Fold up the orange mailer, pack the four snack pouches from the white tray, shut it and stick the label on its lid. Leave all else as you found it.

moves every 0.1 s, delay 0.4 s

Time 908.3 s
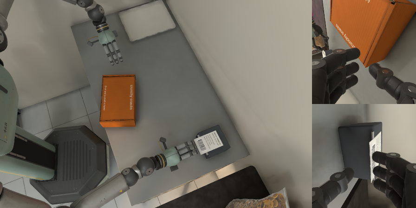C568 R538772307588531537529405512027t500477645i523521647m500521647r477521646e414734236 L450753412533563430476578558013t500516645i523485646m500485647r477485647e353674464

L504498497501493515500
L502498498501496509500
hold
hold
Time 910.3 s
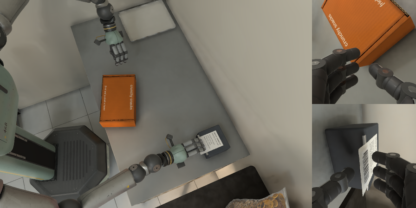C568 R545771310588531537529405512025t500478645i523520647m500520647r477521647e420731241 L453753411518574436441561553013t500516645i523485646m500485647r477485647e366682462

Rt500506500i500495500m500495500r500494500
Rt500506500i500495500m500495500r500494500
Rt500506500i500495500m500495500r500494500
Rt500506500i500495500m500495500r500494500
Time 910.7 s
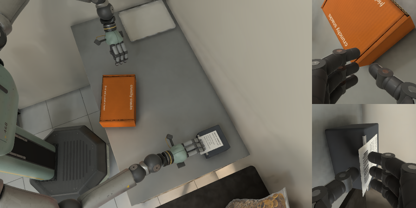C568 R545771310588531537529405512012t500484645i523514647m500514647r477515647e420731241 L453753411518574436441561553013t500516645i523485646m500485647r477485647e366682462

Ri500495500m500495500r500495500
Rt500503498i500498499m500499499r500498499
Rt500507496i500497498m500498498r500497498
Rt500510494i500496497m500497497r500496497
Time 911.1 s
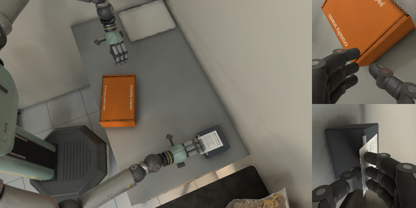C568 R545771310588531537529405512001t500491645i523509647m500509647r477508647e420731241 L453753411518574436441561553013t500516645i523485646m500485647r477485647e366682462

Rt500509495m500496498
R499499499t500508496
Ri500495498r500495498
hold
hold
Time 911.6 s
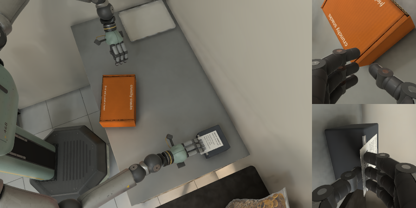C568 R545771310588531537529405512000t500492645i523508647m500508646r477508647e420731241 L453753411518574436441561553013t500516645i523485646m500485647r477485647e366682461

hold
R493498497
R487496494
R483495492
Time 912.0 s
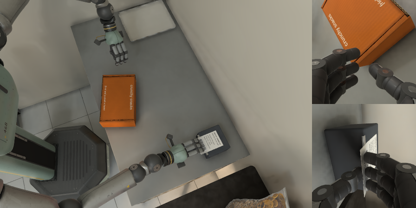C568 R545770310588531537529405512000t500493644i523508646m500508646r477508647e420731242 L453753411518574436441561553013t500516645i523485646m500485647r477485647e366682462

R483492492
R480489491
R477484490m500494498
R475482489t500504499
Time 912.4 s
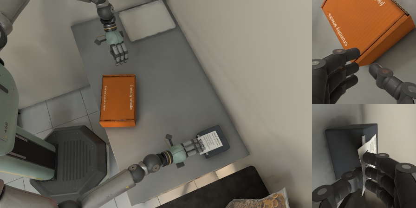C568 R543770310588531537529405512000t500493644i523507646m500509647r477507646e418732239 L453753411518574436441561553013t500516645i523485646m500485647r477485647e366682462

R473481489m500493497
R472482493500498500500e487495475
R471484499500495500500m500492497
R469488509500490500500
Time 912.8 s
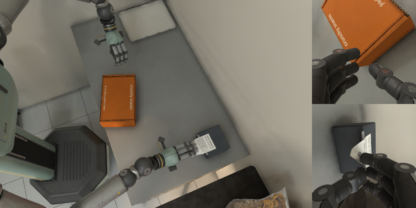C568 R535766306588531537529405512000t500495643i523504645m500509647r477503645e412733231 L453753411518574436441561553013t500516645i523485646m500485647r477485647e366682461

R466491517500485500500i500499500r500499500
R464493523499483501500
R462493526498482501500
R463493526499481501500
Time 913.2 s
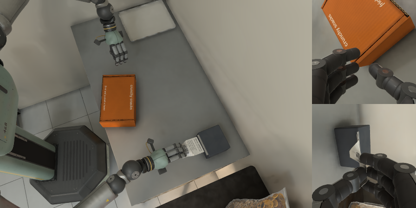C568 R523758303586532539529405514000t500495644i523504645m500509647r477503645e406731219 L453753411518574436441561553013t500516645i523485646m500485647r477485647e366682461

R463493526499480501500
R463493526499481501500e507489492
R463494526499482501500e509490495
R463494527499481501500
